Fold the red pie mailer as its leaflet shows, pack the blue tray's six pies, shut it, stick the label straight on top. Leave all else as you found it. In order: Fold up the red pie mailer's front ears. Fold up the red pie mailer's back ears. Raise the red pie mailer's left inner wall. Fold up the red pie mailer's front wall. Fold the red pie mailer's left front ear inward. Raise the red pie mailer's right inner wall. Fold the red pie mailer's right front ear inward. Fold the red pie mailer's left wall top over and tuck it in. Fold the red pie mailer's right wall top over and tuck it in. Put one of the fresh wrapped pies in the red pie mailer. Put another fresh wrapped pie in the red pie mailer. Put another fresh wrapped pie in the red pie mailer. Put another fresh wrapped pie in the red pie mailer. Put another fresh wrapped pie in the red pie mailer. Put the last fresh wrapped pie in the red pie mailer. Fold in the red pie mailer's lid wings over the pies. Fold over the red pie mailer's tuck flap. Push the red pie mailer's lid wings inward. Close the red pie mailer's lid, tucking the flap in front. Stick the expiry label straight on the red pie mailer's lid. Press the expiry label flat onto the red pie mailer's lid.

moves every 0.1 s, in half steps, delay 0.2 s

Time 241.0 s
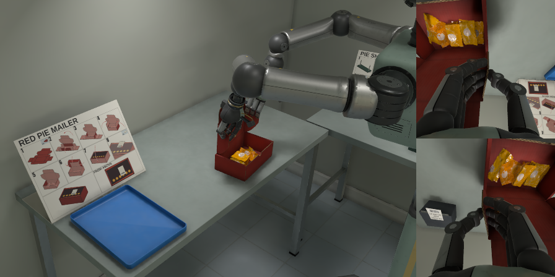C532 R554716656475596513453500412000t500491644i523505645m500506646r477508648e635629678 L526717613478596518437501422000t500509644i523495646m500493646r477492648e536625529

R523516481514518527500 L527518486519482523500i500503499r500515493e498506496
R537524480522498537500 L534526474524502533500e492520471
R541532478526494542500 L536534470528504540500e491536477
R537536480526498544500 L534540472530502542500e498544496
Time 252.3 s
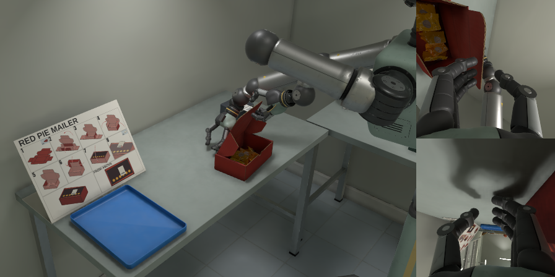C532 R512751648450576459575515436024t500478645i523520646m500520646r477520647e616661647 L553692623442552563456415529032t500526645i523476646m500476646r477476646e545608547

hold
R514500495500502500500 L492526506500502500500
R523498489 L481550511
R523496489500502500500 L479546511500502500500
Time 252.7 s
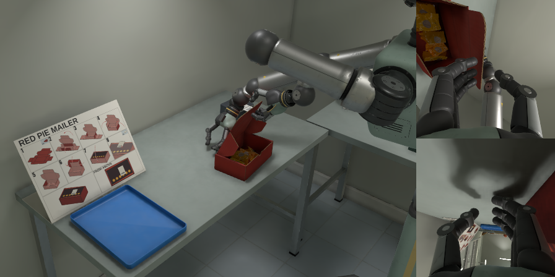C532 R512751648450576459575515436024t500478645i523520646m500520646r477520647e616661647 L553693623443552564456415529032t500526645i523476646m500476646r477476646e545608547

R517496489 L490530507
L498512502
hold
hold
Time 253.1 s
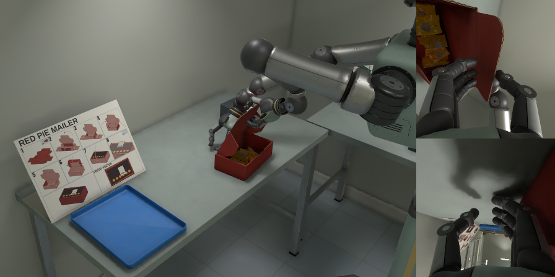C532 R516751646449576460574515435024t500478645i523520646m500520646r477520647e620656656 L549702626443552564456415530032t500526645i523476646m500476646r477476646e542613543

R504498498
hold
L504498500t500499500m500501500r500501500
Lt500495500i500504500m500504500r500505500
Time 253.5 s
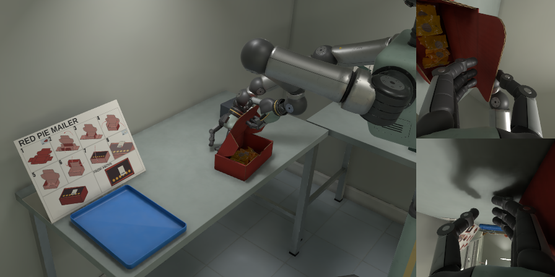C532 R516751646450576460575515435024t500478645i523520646m500520646r477520647e620656656 L549702626443552564456415530032t500526645i523476646m500476646r477476646e542612543

hold
Lt500495500m500504500
Lt500495500i500504500m500504500r500505500
Lt500495500i500504500m500504500r500505500
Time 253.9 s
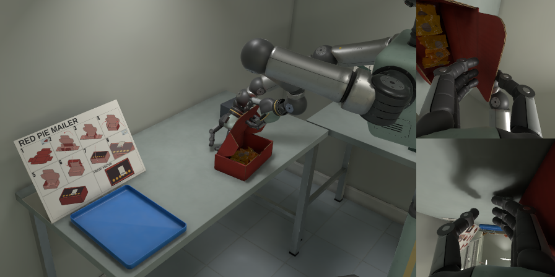C532 R516751646450576460575515435024t500478645i523520646m500520646r477520647e620656656 L549702626443552564456415530026t500523645i523479646m500479646r477480646e542612543

Lt500500501i500504500m500504500
Lt500501500i500504500m500504500r500505500
Li500504500m500504500r500505500
Li500504500m500504500r500505500
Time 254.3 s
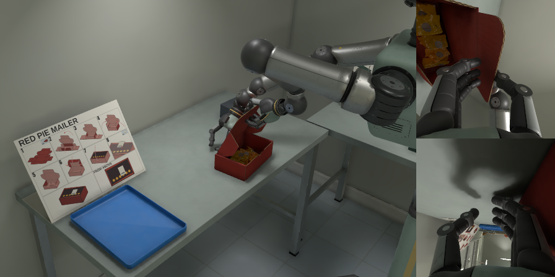C532 R516751646450576460575515435024t500478645i523520646m500520646r477520647e620656656 L549702626443552564456415530019t500520645i523483646m500484646r477485646e542612543

Li500504500m500505500r500505500
Li500504500m500505500r500505500
Li500504500m500505500r500505500
Li500504500m500505500r500505500
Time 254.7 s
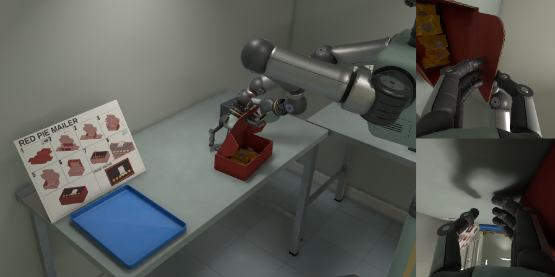C532 R516751646450576460575515435024t500478645i523520646m500520646r477520647e620656656 L549702626443552564456415530016t500521645i523487646m500488646r477489647e542612543

Li500504500m500505500r500504500
Li500504500m500504500
Li500504500
Lt500494498i500502499m500502499r500503499
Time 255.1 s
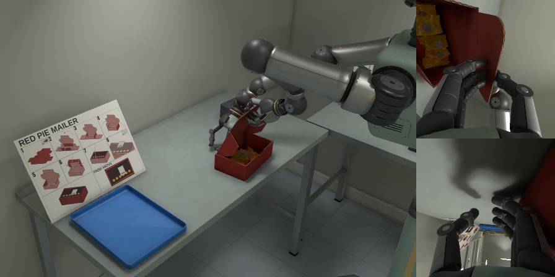C532 R516751646450576460575515435024t500478645i523520646m500520646r477520647e620656656 L549702626443552564456415530010t500521645i523491646m500493647r477495647e542612543

Lt500485495i500506497m500506497r500507497
Lt500477490i500510495m500510495r500511495
Lt500477489i500512494m500511494r500511494
Lt500480490i500514493m500513493r500511494
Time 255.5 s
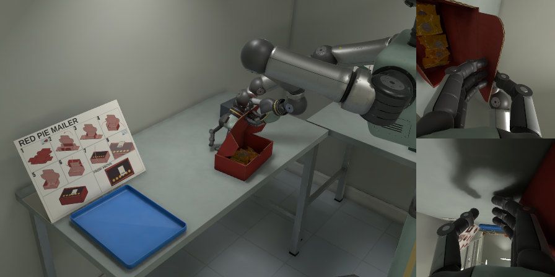C532 R516751646450576460575515435024t500478645i523520646m500520646r477520647e620656656 L549702626443552564456415530003t500517644i523494646m500496646r477499646e542612543

Lm500513494r500512494
Lt500481491i500513494
hold
hold
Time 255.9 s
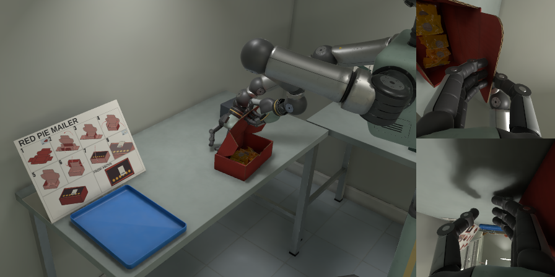C532 R516751646450576460575515435024t500478645i523520646m500520646r477520647e620656656 L549702626444552564456416530000t500515643i523495646m500497645r477499645e542612543

Ri500501500 L502498498502500502500
L506502494507500510500
L513508491513500521500e503544526
L521518485516498527500e501592524
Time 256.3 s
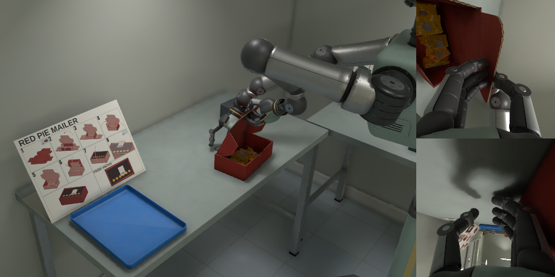C532 R516751646450576460575515435024t500478645i523520646m500520646r477520647e620656656 L549702626443551564457415529000t500515643i523495646m500497646r477499645e542612543

Ri500501501 L527524482520498531500e497618512
L529528482520500531500e509606515
L527532482518500529500e518584527
Ri500499500 L523534485517500523500e524562531
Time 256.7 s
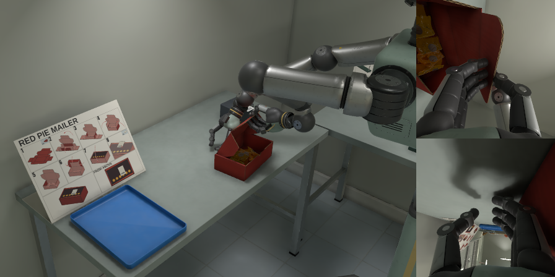C532 R516751646450576460575515435024t500478645i523520647m500520646r477520647e620656656 L553706623435531569474405517000t500515643i523496645m500498645r477500645e541630545

L517534489513500519500i500509496
L512534493507500512500
L508534494504500506500
L502534498i500506497r500513493
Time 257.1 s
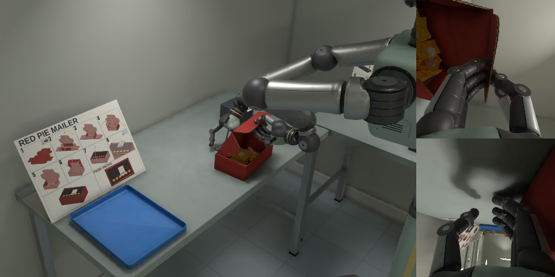C532 R516751646450576460575515435024t500478645i523520647m500520646r477520647e620656656 L557712621432512572489401507000t500514643i523499644m500499645r477500645e545645550

L498532500
L496522500500500500500
Rm500501501
L498502500i500505497r500516491
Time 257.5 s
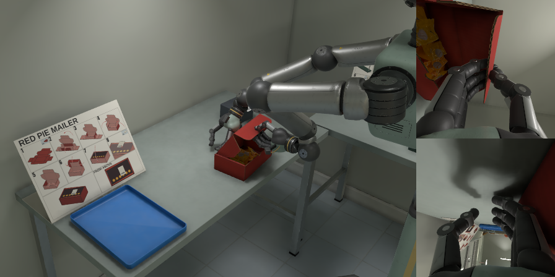C532 R516751646449576460574515435023t500478645i523520647m500519646r477520647e620657656 L557718620432510572492401506000t500513642i523499644m500499645r477498646e548649554

Rm500502501
hold
Ri500500499m500501500 Lt500484493r500515491
L498504500496498492500t500492497i500502499m500505497r500508496
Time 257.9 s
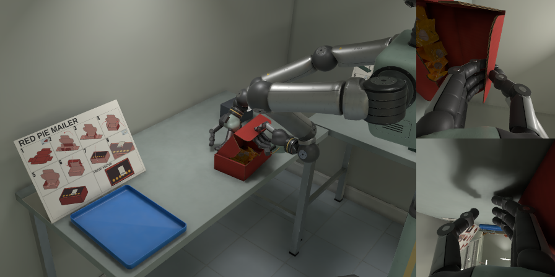C532 R516751646450577460575515435024t500478645i523520647m500520647r477520647e619657656 L557719620432510572492400506000t500513642i523499644m500499645r477498646e549650555

L498508500491498483500t500501500i500500501m500499500r500500501
L498510500485500477500i500499500r500499500
Ri500502500 L496510502483500475500t500501500
Rm500501499 L496510502483500475500i500499499m500500499
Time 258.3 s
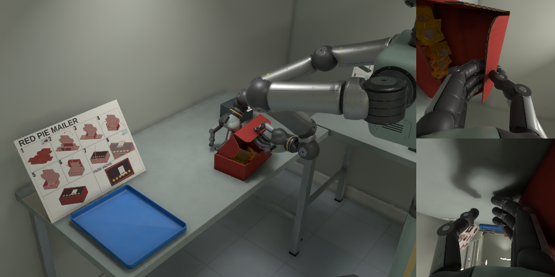C532 R516751646450576460575515435024t500478645i523519646m500520647r477520647e619657656 L557720621432518571485402510000t500514642i523499645m500497646r477496648e548648554

L496510502485500475500t500501500i500498499m500499499r500501498
Ri500503501 L498512504484498473500t500504501i500493500m500495499r500497498
L498514504482498473500t500510502i500487501m500489499r500491497
L498512504482500473500t500514502i500479501m500480499r500490496
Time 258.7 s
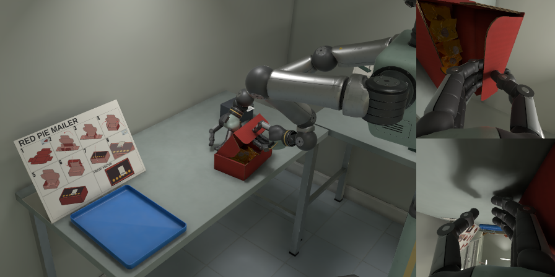C532 R516751646450576460575515435023t500478645i523519646m500519646r477520647e619657656 L557722621437534569471406520006t500518643i523497645m500495646r477492648e547638556

Rm500503501 L496508504482500473500t500513501i500480500m500482499r500484498e544380545
L500504502481500475500t500511501i500488501m500490501r500490501e518408503
L500502502481500475500t500507501i500497501m500498501e495438478
L498502502484500473500i500502501m500502501e478458459
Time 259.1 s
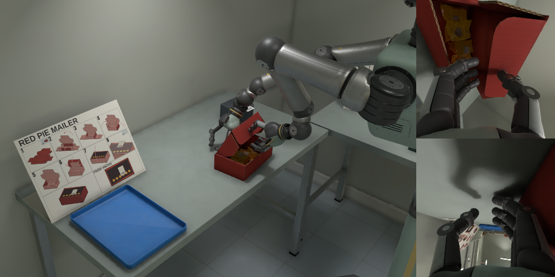C532 R516751646450576460575515435024t500478645i523521647m500520646r477520647e619657656 L555725621445555563453417531040t500533645i523476646m500476646r477479645e554618565

L496500504484502473500t500501500e469476448
L508472500480500471500t500499500r500501500e464472432
L527430490474498466500t500497500e463464418
L520398495468496468500t500496500e480446431
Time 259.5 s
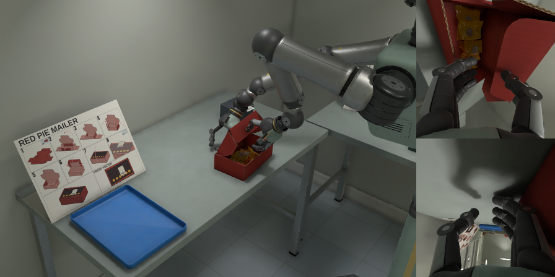C532 R516751646450576460575515435024t500478645i523521647m500520647r477520647e619657656 L555726622454569556442429540045t500538645i523476647m500476647r477476646e550610558

Ri500500499 L495386514462492470500t500496500
Ri500499500 L476414531458492468500t500495500
L466456538454496461500t500495500
Rm500499500 L460488538454496459500t500495500
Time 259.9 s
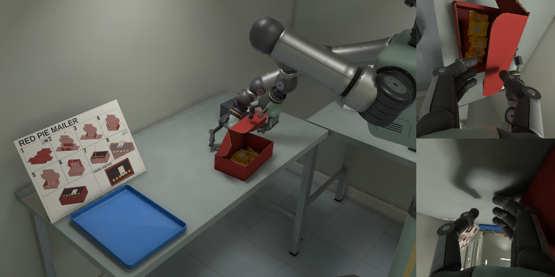C532 R516751646450577460575515435025t500478645i523521646m500521647r477520647e620656656 L556706622472590533425458551041t500535645i523476647m500476647r477476646e547598545

L462502536460498464500t500496500
L477502525475498475500t500496500
L491498510491498489500t500496500
L500496498
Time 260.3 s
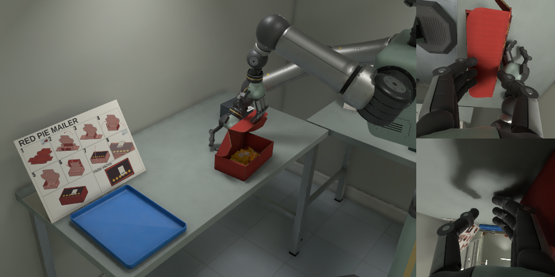C532 R516751646450576460575515435025t500478645i523520647m500521647r477520647e620656656 L549705629496600504418495557037t500531645i523476647m500476647r477476646e553600557

Lt500497500
hold
Lt500498500
hold
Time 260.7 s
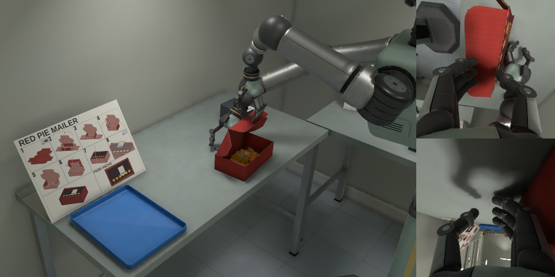C532 R516751646449576460574515435024t500478645i523520647m500520647r477520647e620656657 L548704630501600499417501556033t500527645i523476647m500476647r477476646e555601560

L500500500
hold
L500498498
hold
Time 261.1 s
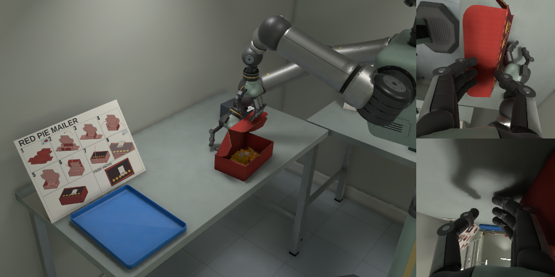C532 R516751646450576460575515435024t500478645i523520647m500520647r477520647e620656656 L548705631501600499417501556031t500525645i523476647m500476647r477476646e555601561

hold
R499490514500502500500t500498500i500502500m500502500r500502500 L486490491502498500500
R498482534500504500500t500497500i500503500m500503500r500504500 L467482482504496500500
R513472555500506494500m500503500 L440482467508492498500
R536464570501508488500r500502500 L419488451510490499500
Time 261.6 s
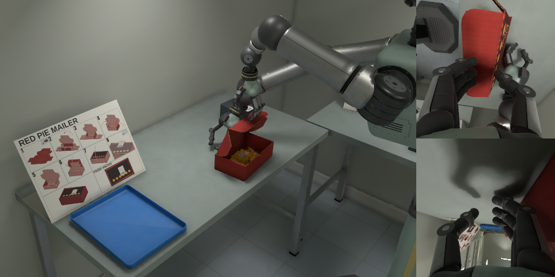C532 R515750649449576460574515434025t500478645i523521647m500521647r477521647e620656656 L545703630501600500417500555031t500525645i523476647m500476647r477476646e554601560

R557458581501508486500 L403494436510488501500e464498434
R576458580499504484500 L402500430510486501500e460512426
R592456569497500482500 L406510423514488499500e451532407
R601454554495494482500 L417526415522492495500e450542389
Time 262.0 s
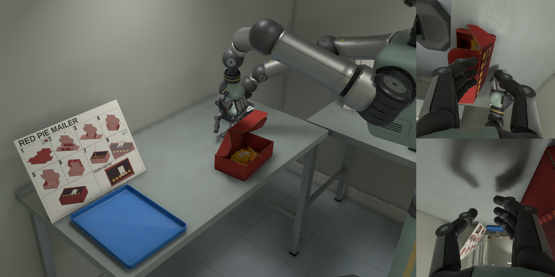C532 R523743664454581463571509430030t500475645i523523647m500523647r477523647e623650664 L527702619501600507413497549031t500525645i523476647m500476647r477476646e547600547

R606460534495490486500 L453552415535502492500
R615464525497492490500 L487572415543506486500
R622476509502496500500e606468566 L521576415537508486500
R624484497506498508500 L541574418529506490500e497574380
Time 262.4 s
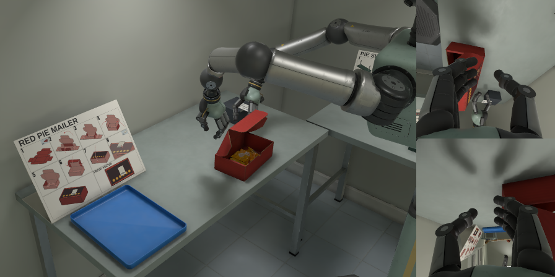C532 R545735676464584460574499433030t500475645i523523647m500523647r477523647e636637678 L513710603506596527411493545031t500525645i523476647m500476647r477476646e537608522

R616490473508494506500 L560558459530504496500e506574400
R601490450508488502500 L568546496534500496500
R560480427505496510500 L553530521528498498500
R516468423503508518500 L528516528518498499500
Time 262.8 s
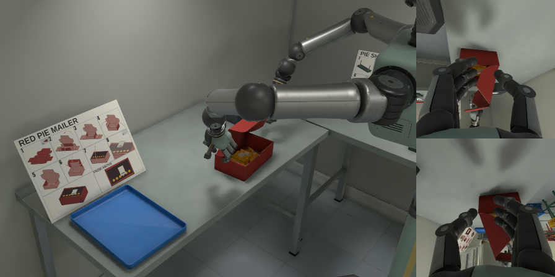C532 R570731673462585463577506436030t500475645i523523647m500523647r477523647e661630692 L522724591513586549412487546031t500525645i523476647m500476647r477476646e536623493

R489472439501512518500 L513506521
R480484463499510514500
R487492481500506508500
R496496494 L502498498
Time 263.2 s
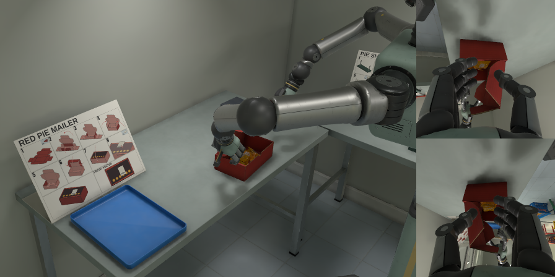C532 R574726660453581467573515433030t500475645i523523647m500523647r477523647e674629695 L528727595514580559412483543031t500525645i523476647m500476647r477476646e537630489

hold
hold
hold
hold
R500500500
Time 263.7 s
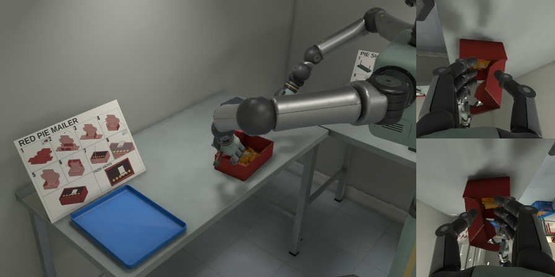C532 R572725658449580468571518431030t500475645i523523647m500523647r477523647e674630695 L528727596514580559411483543031t500525645i523476647m500476647r477476646e537630489

R498502500
L504498498
hold
R502498500
hold
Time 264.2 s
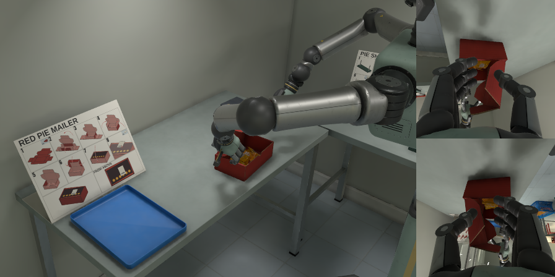C532 R571726658449580468571517431030t500475645i523523647m500523647r477523647e674630694 L528727596514580559412483543031t500525645i523476647m500476647r477476646e537630489

R500498496 L504498504
R489498481 L515498519
R482498469 L524498529
R483496475 L521496525
R491494485 L511492515
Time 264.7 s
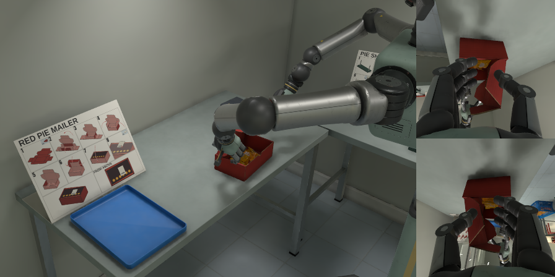C532 R570726657449580468571517431030t500475645i523523647m500523647r477523647e672630694 L529727597514580559411483543031t500525645i523476647m500476647r477476646e536631490

R493492488 L509492511
R493492486 L511492511
R493492482 L515494513
R493494482t500499500 L515494513t500500499
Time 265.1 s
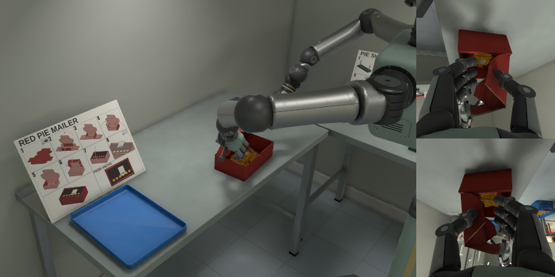C532 R567725653449580468571517431030t500475645i523523647m500523647r477523647e669630694 L532726602514580559411483543031t500525645i523476647m500476647r477476646e536631493

R491498481 L515496513
R493500480e476498497 L517500513
R497504480 L519504511e497502518
R501508480 L520508505e497502516
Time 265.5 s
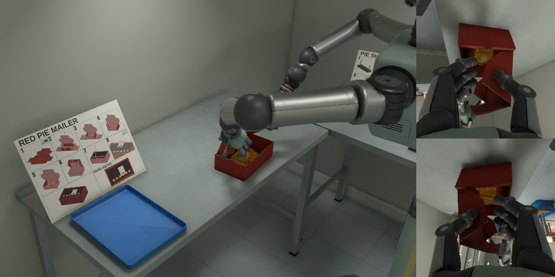C532 R565725649449580468571517431031t500475645i523523647m500523647r477523647e666631693 L535726605514580559411483543031t500525645i523476647m500476647r477476646e535631495

R509514482 L520516499e500504508
R517524483 L523526491t500499500
R519528485t500501500 L519528487
R517528489 L517528487t500499501
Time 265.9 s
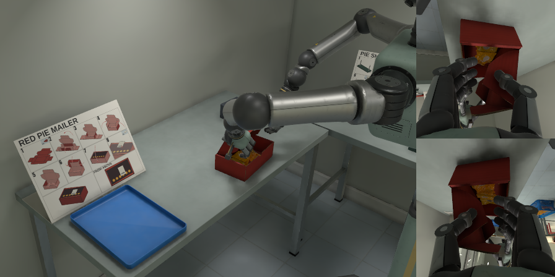C532 R565727645449580468571517431031t500474645i523523647m500523647r477523647e664631692 L539728606514580559411483543032t500525644i523476647m500476647r477476646e535632497

R510518493 L510516493t500500501
hold
hold
hold
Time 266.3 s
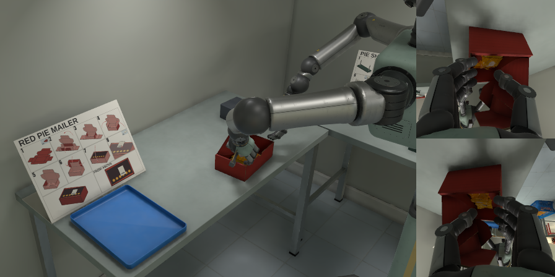C532 R568732643449580468571517431031t500475645i523523647m500523647r477523647e665634692 L542733604514580559411483543031t500525645i523476647m500476647r477476646e535635496

hold
hold
hold
Lt500501500
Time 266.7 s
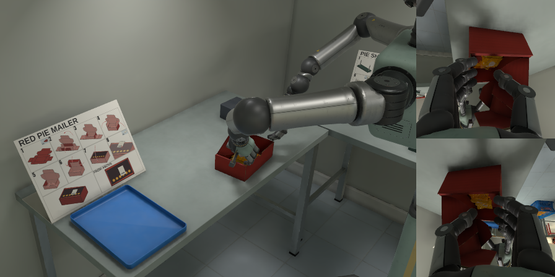C532 R568732643449580468571517431031t500475645i523523647m500523647r477523647e665634692 L542733604514580559411483543031t500525645i523476647m500476647r477476646e535635496

hold
hold
hold
Lt500501500
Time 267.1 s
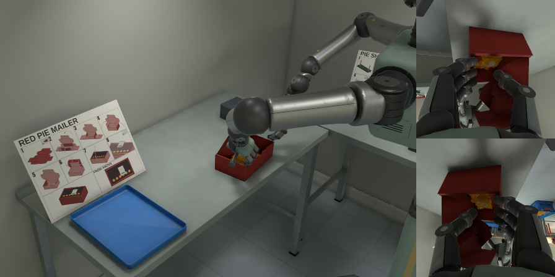C532 R568732643449580468571517431030t500475645i523523647m500523647r477523647e665634692 L542733604514580559411483543031t500525645i523476647m500476647r477476646e535635496

hold
hold
Lt500501500
hold
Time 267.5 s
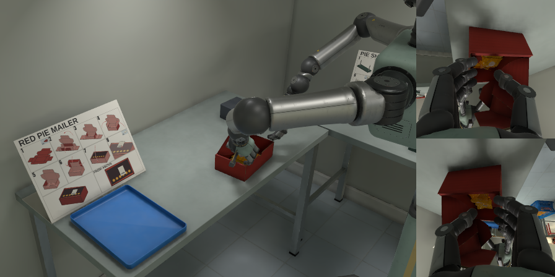C532 R568732643449580468571517431030t500475645i523523647m500523647r477523647e665634692 L542733604514580559411483543031t500525645i523476647m500476647r477476646e535634496

hold
hold
hold
hold
hold
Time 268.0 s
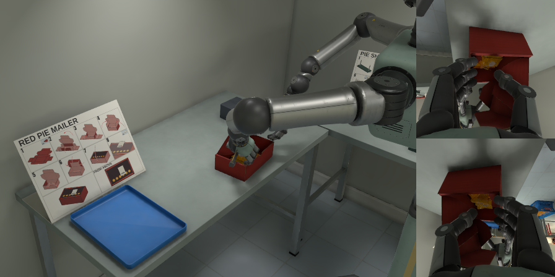C532 R568732643449580468571517431030t500475645i523523647m500523647r477523647e665634692 L542733604514580559411483543031t500525645i523476647m500476647r477476646e535634496

hold
hold
hold
hold
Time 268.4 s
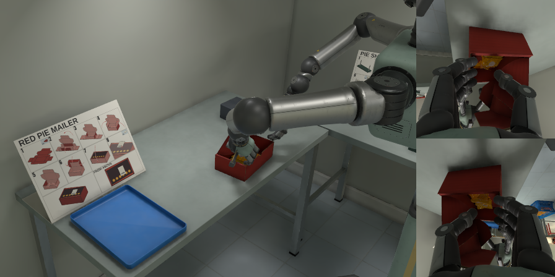C532 R568732643449580468571517431030t500475645i523523647m500523647r477523647e665634692 L542733604514580559411483543031t500525645i523476647m500476647r477476646e535634496

hold
hold
hold
hold
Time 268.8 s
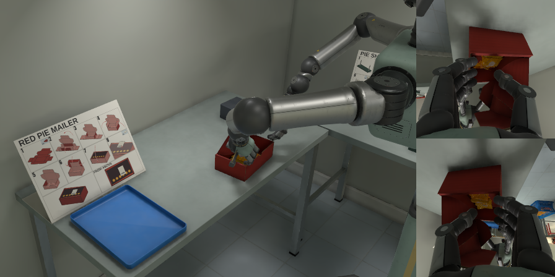C532 R568732643449580468571517431030t500475645i523523647m500523647r477523647e665634692 L542733604514580559411483543031t500525645i523476647m500476647r477476646e535634496

hold
hold
hold
hold
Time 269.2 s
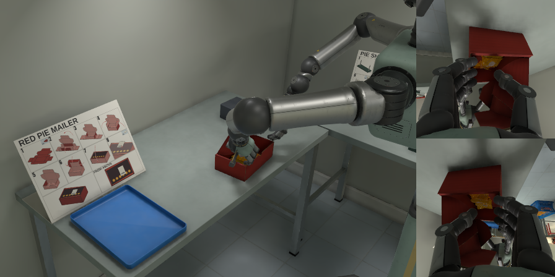C532 R568732643449580468571517431030t500475645i523523647m500523647r477523647e665634692 L542733604514580559411483543031t500525645i523476647m500476647r477476646e535634496

hold
hold
R508498504 L498500492
R513498511 L497500486
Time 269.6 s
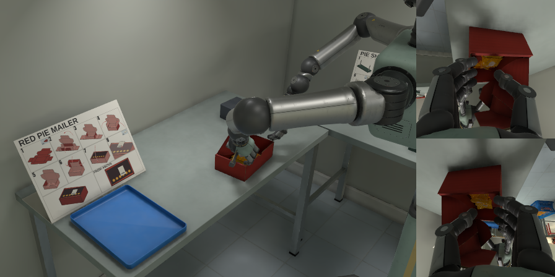C532 R568732643449580468571517431030t500475645i523523647m500523647r477523647e665634692 L542733604514580559411483543031t500525645i523476647m500476647r477476646e535634496

R513498513 L495498484502498500500
R513498515500498500500 L493498484
R513498515 L491498481500500500500
R511498515 L491498483
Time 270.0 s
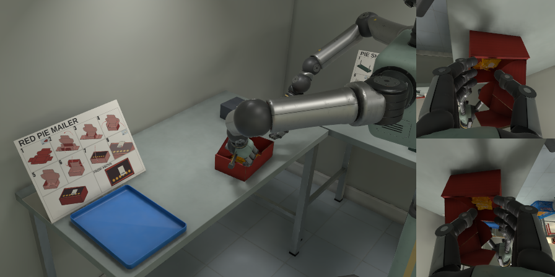C532 R570732645449580468571517432031t500475645i523523647m500523647r477523647e667634693 L541733601513579559411483542032t500526645i523476647m500476647r477476646e536635494

R513498517 L489498481
R515498519 L489500479
R511498511 L493498486t500499500
hold
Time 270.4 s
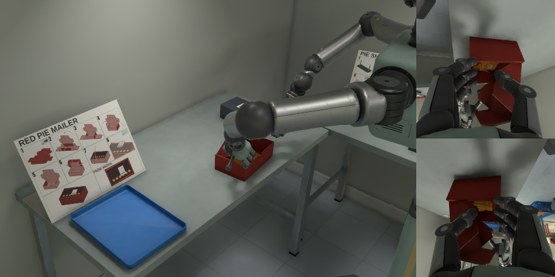C532 R573732649449580467571517432030t500475645i523523647m500523647r477523647e670634694 L538733598513579559411483543032t500526645i523476647m500476647r477476646e536634490

hold
hold
hold
hold
